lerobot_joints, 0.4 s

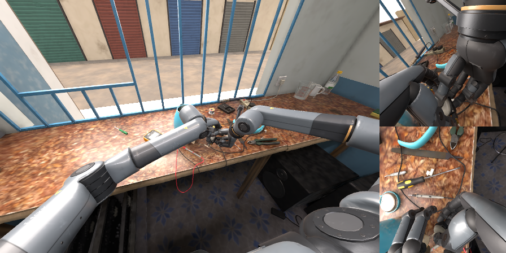R joints 37 95 -49 113 -92 48 -27, 538 -266 114, 61 62 -50, -12 -55 -83, 20, tips 16 27 123, 25 63 124, 6 65 125, -14 43 57. L joints 66 8 -61 80 52 -54 31, 545 -262 116, -9 -21 -97, -60 79 -12, 63, tips 16 -7 123, 27 -86 125, 6 -86 124, -13 -40 67. Torso joints 709. Camera 132 -23 573, 74 -20 -65, -26 -96 0
{"right_j1.pos": 37.1, "right_j2.pos": 95.5, "right_j3.pos": -49.4, "right_j4.pos": 112.7, "right_j5.pos": -92.0, "right_j6.pos": 48.0, "right_j7.pos": -26.9, "right_grip.pos": 21, "right_thumb_x.pos": 16.2, "right_thumb_y.pos": 27.0, "right_thumb_z.pos": 123.2, "right_index_x.pos": 24.9, "right_index_y.pos": 62.7, "right_index_z.pos": 124.5, "right_middle_x.pos": 5.6, "right_middle_y.pos": 65.2, "right_middle_z.pos": 124.5, "right_ring_x.pos": -13.6, "right_ring_y.pos": 42.9, "right_ring_z.pos": 56.7, "left_j1.pos": 65.9, "left_j2.pos": 8.1, "left_j3.pos": -61.4, "left_j4.pos": 80.3, "left_j5.pos": 52.0, "left_j6.pos": -54.0, "left_j7.pos": 30.5, "left_grip.pos": 65, "left_thumb_x.pos": 16.4, "left_thumb_y.pos": -6.7, "left_thumb_z.pos": 122.9, "left_index_x.pos": 27.1, "left_index_y.pos": -85.9, "left_index_z.pos": 124.8, "left_middle_x.pos": 5.6, "left_middle_y.pos": -86.2, "left_middle_z.pos": 124.4, "left_ring_x.pos": -13.1, "left_ring_y.pos": -40.2, "left_ring_z.pos": 66.8, "t1.pos": 708.8}

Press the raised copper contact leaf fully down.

{"right_j1.pos": 37.1, "right_j2.pos": 95.5, "right_j3.pos": -49.4, "right_j4.pos": 112.7, "right_j5.pos": -91.9, "right_j6.pos": 48.0, "right_j7.pos": -27.0, "right_grip.pos": 6, "right_thumb_x.pos": 20.0, "right_thumb_y.pos": 50.0, "right_thumb_z.pos": 116.1, "right_index_x.pos": 23.9, "right_index_y.pos": 50.8, "right_index_z.pos": 120.6, "right_middle_x.pos": 5.6, "right_middle_y.pos": 55.2, "right_middle_z.pos": 120.9, "right_ring_x.pos": -13.5, "right_ring_y.pos": 43.0, "right_ring_z.pos": 56.7, "left_j1.pos": 65.7, "left_j2.pos": 7.8, "left_j3.pos": -61.6, "left_j4.pos": 79.8, "left_j5.pos": 51.7, "left_j6.pos": -53.5, "left_j7.pos": 30.5, "left_grip.pos": 65, "left_thumb_x.pos": 16.6, "left_thumb_y.pos": -7.2, "left_thumb_z.pos": 122.9, "left_index_x.pos": 27.2, "left_index_y.pos": -86.1, "left_index_z.pos": 124.8, "left_middle_x.pos": 5.6, "left_middle_y.pos": -85.5, "left_middle_z.pos": 124.5, "left_ring_x.pos": -13.1, "left_ring_y.pos": -40.2, "left_ring_z.pos": 66.4, "t1.pos": 708.8}
